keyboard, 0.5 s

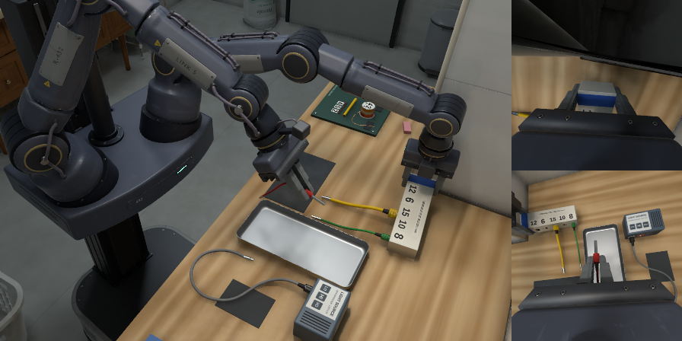R 96 651 630, 51 83 -23, -53 9 -84, 10. L 388 766 761, 5 99 11, 91 0 -42, 60. Camera 815, 0 69 73, 100 0 0

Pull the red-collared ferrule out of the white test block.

R> d3 f8 s6 k6 e2 l1 x10 L> d1 f27 w5 z26
